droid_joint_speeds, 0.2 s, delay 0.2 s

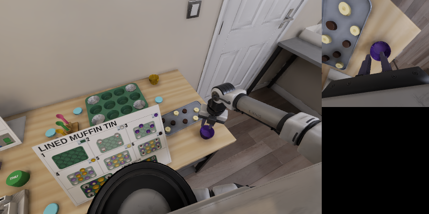R joints 107 104 -107 118 -85 68 -136, 507 -330 88, 0 0 -100, -58 -82 0, 26. Torso joints 684. Base. Head -16 52. Camera 242 -21 669, 59 -17 -79, -28 -96 0

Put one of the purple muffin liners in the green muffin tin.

[0.01, -0.01, -0.02, -0.02, -0.01, -0.01, -0.03, 0.76, 0.000, 0.000, 0.000, 0.00, 0.00, 0.00]
